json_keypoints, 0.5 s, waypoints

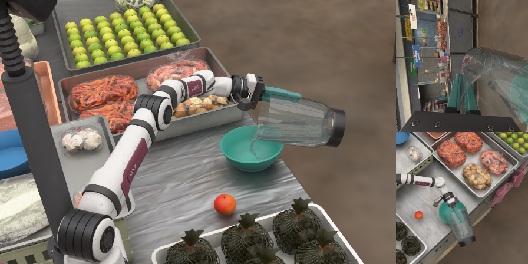R 579 391 194, 92 -19 -33, -31 12 -94, 5. Camera 35 -783 1000, 19 80 -57, 95 -29 -10
{"arm": {"points": [467.8, 413.7, 233.5, 582.7, 389.7, 205.5, 574.8, 392.7, 181.9]}}

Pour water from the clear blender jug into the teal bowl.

{"arm": {"points": [460.7, 416.3, 229.8, 576.3, 392.1, 206.4, 571.1, 394.1, 187.2]}}
